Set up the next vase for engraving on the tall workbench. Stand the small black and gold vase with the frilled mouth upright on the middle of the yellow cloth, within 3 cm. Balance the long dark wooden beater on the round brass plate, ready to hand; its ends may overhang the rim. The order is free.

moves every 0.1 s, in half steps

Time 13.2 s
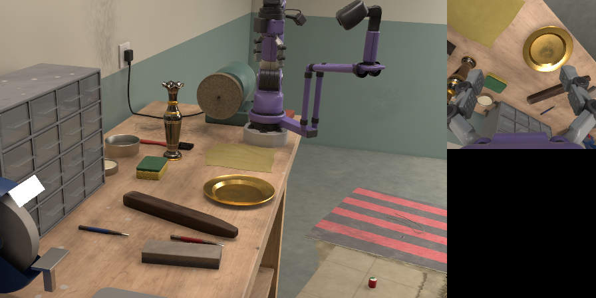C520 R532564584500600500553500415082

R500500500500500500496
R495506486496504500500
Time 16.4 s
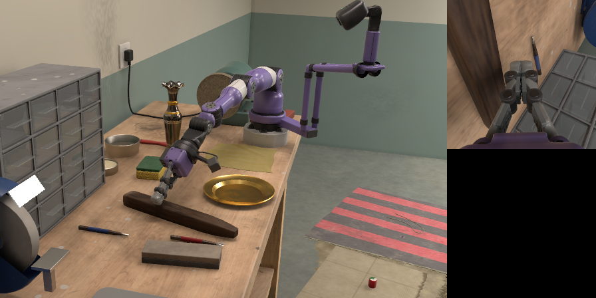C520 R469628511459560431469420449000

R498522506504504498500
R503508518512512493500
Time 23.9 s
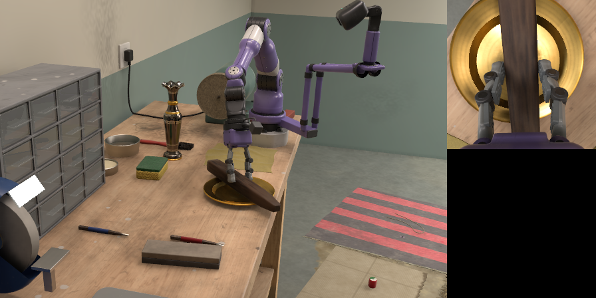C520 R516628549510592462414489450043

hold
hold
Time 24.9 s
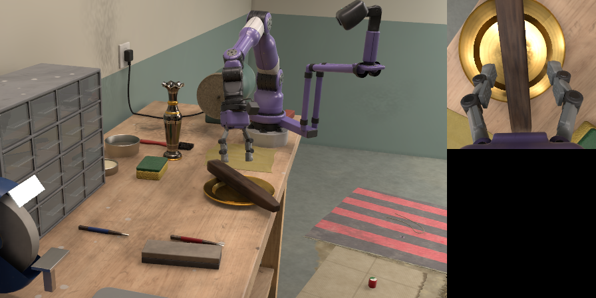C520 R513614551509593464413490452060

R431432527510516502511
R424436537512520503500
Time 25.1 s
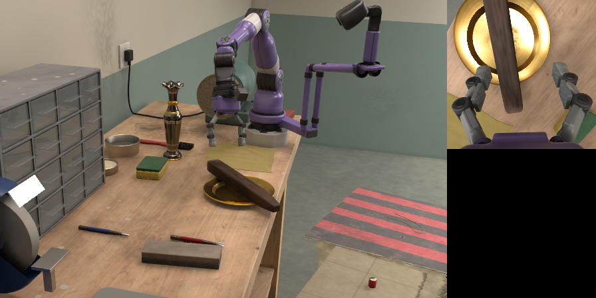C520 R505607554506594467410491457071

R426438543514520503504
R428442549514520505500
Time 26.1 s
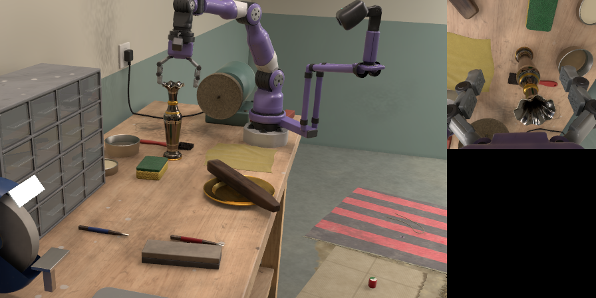C520 R472581591494599492400494500082

R474478591512532493500
R483480575508526490500
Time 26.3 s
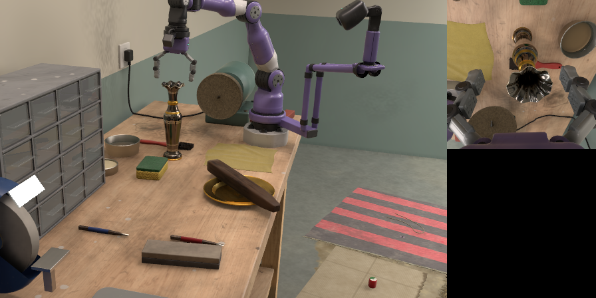C520 R469579601496600497401496512082

R490484556506520490500
R495490528502512494500
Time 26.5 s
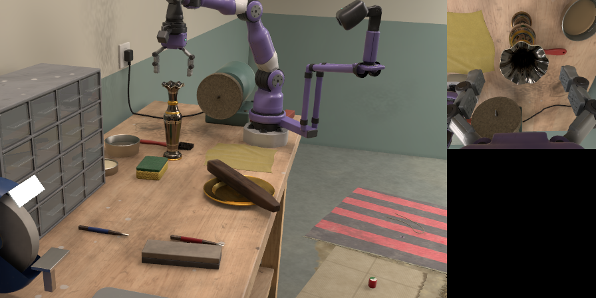C520 R468577607499600499402500519082

hold
R500502502502500500500
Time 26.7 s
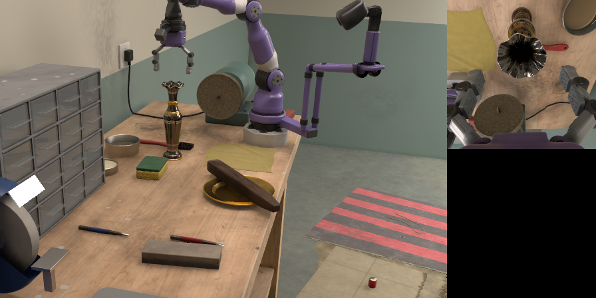C520 R468577608500600499402500521082

hold
hold
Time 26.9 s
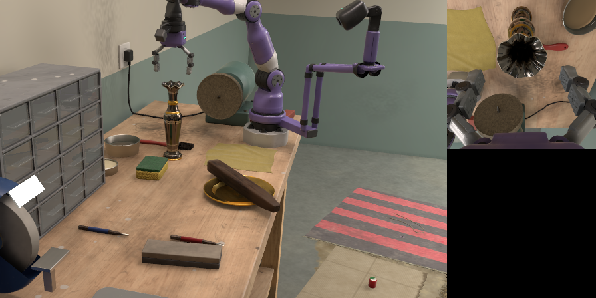C520 R468577608500600500402500521082

R500520500
R500540502
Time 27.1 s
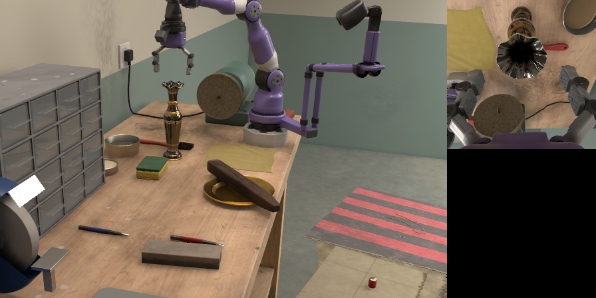C520 R468579608500600500402500521082

R500546502
R500540500
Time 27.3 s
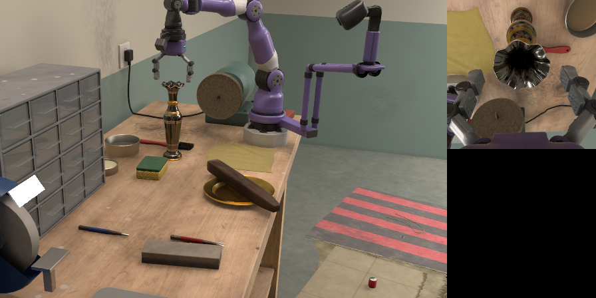C520 R468584609500600500402500521082

R500524500
hold
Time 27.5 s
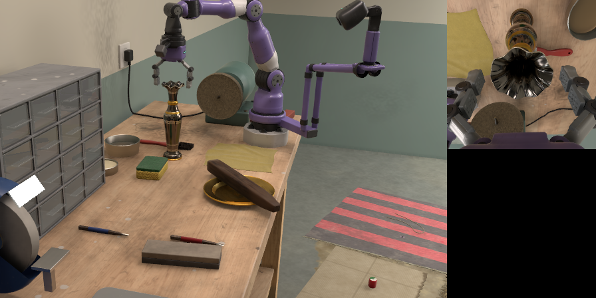C520 R468587609500600500402500521082

hold
R500498500500500500460
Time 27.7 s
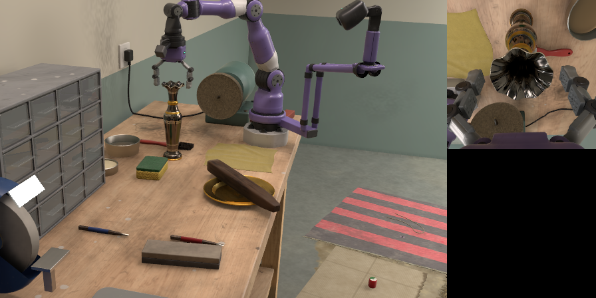C520 R468587609500600500402500521082

R500500500500500500460
R500500500500500500460
hold
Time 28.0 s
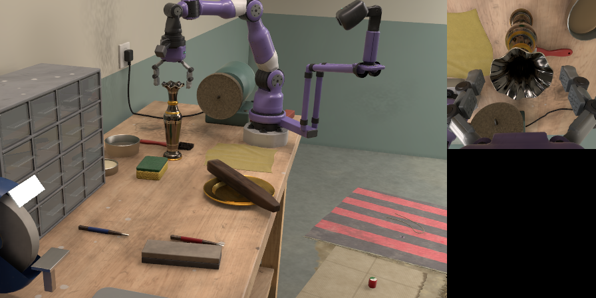C520 R468587609500600500402500521082

hold
hold
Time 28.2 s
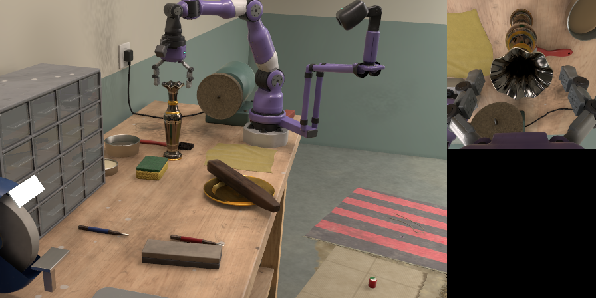C520 R468587609500600500402500521081

R500500500500500500460
R500500500500500500460
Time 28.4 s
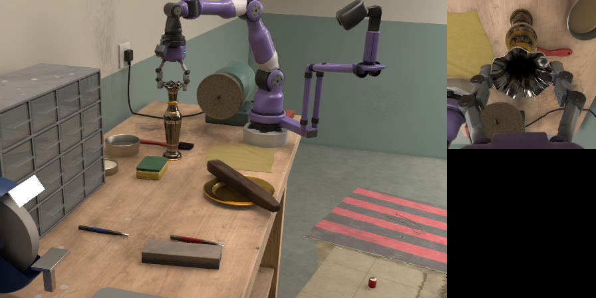C520 R468587609500600500402500521061

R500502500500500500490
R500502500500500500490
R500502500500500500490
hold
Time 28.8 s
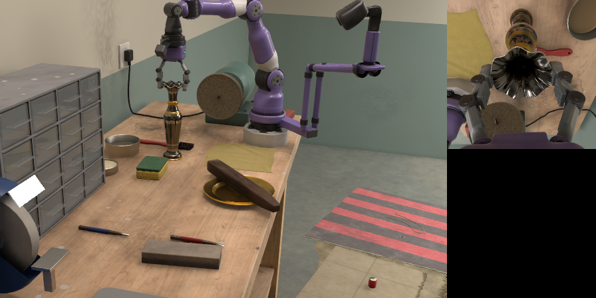C520 R468587609500600500402500521061

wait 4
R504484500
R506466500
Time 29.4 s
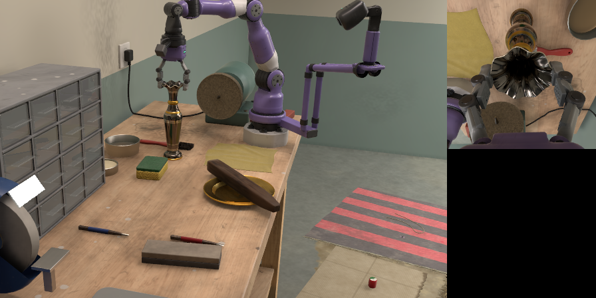C520 R468586609500600500402500521061

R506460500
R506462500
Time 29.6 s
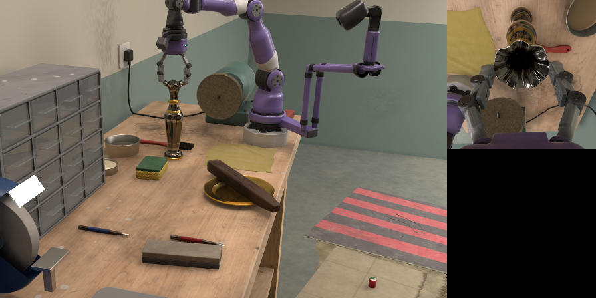C520 R469581609500600500402500521062

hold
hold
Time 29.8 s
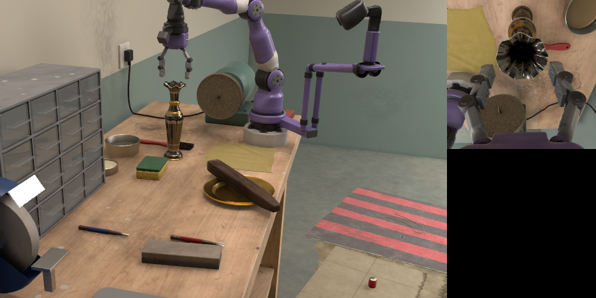C520 R470578609500600500402500521062

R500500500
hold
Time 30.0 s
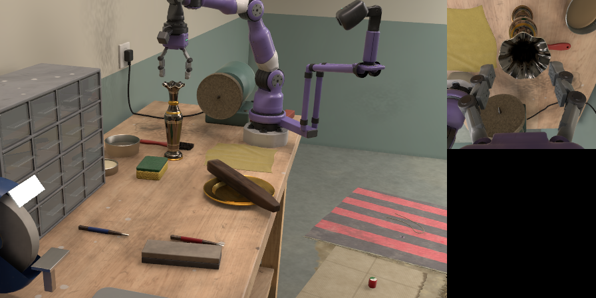C520 R470578609500600500402500521061

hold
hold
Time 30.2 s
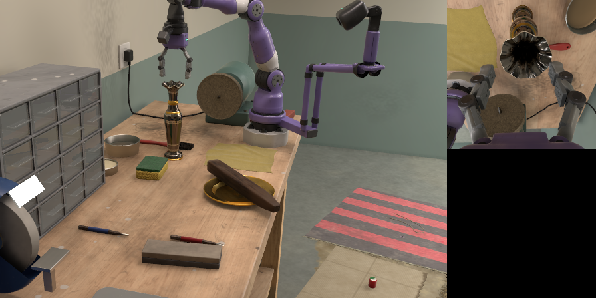C520 R470578609500600500402500521061

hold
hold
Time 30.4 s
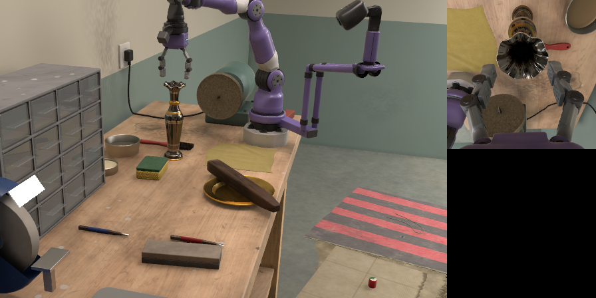C520 R470578609500600500402500521052

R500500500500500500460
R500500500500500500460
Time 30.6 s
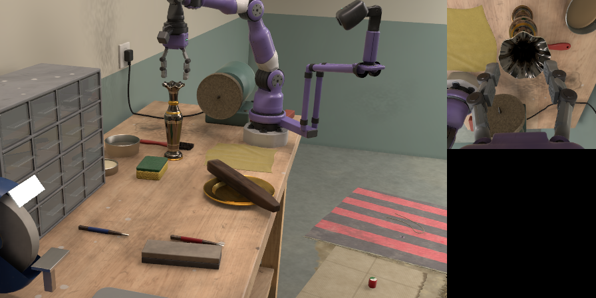C520 R470578609500600500402500521051

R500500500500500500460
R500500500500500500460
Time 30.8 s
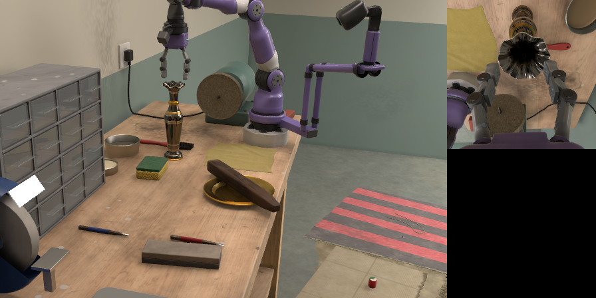C520 R470578609500600500402500521051

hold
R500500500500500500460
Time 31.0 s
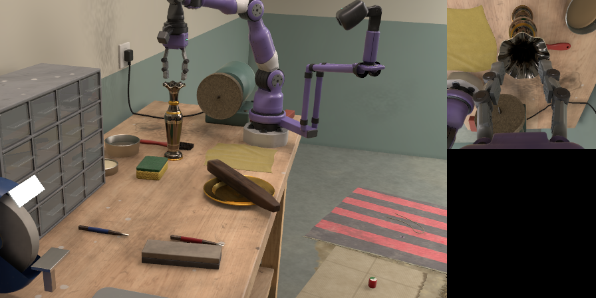C520 R470578609500600500402500521031

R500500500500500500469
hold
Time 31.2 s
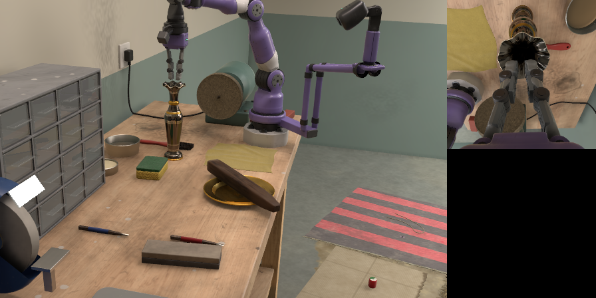C520 R470578609500600500402500521011

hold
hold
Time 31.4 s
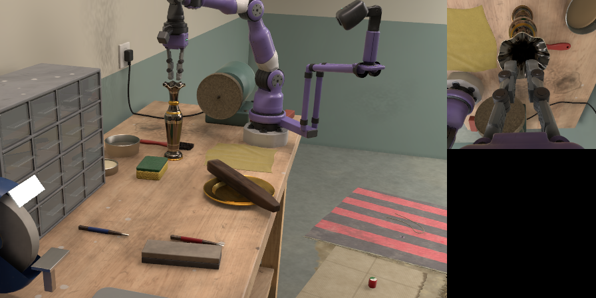C520 R470578609500600500402500521011

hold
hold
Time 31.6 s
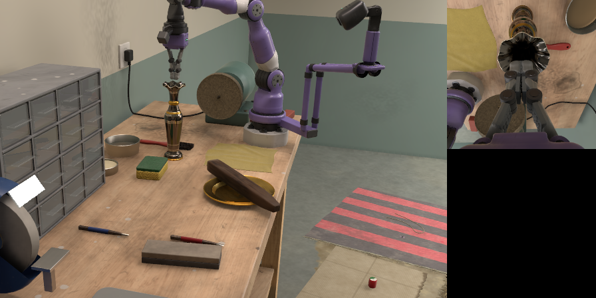C520 R470578609500600500402500521000

R500500500500500500540
R500500500500500500540
R500500500500500500540
R500500500500500500540
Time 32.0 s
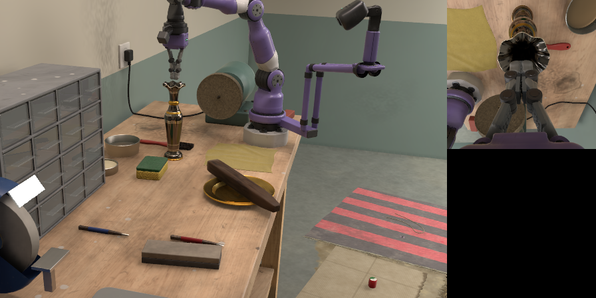C520 R470578609500600500402500521000

R500500500500500500540
R500500500500500500540
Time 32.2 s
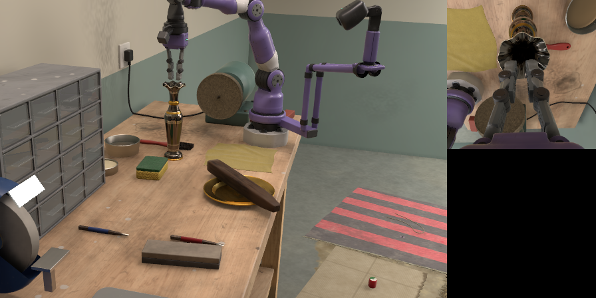C520 R470578609500600500402500521021

R500500500500500500540
R500500500500500500540
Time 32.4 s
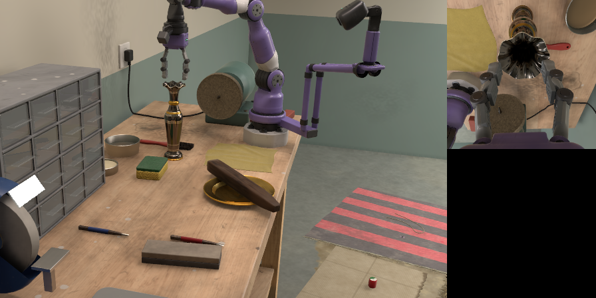C520 R470578609500600500402500521053

hold
hold
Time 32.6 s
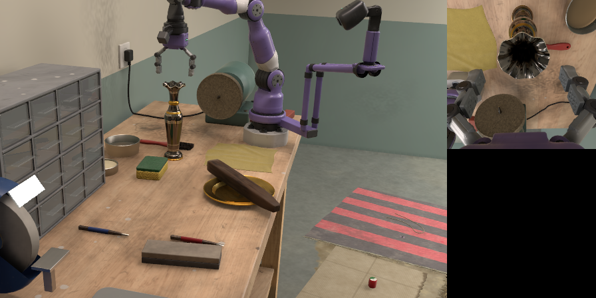C520 R470578609500600500402500521082

hold
hold
R498510500
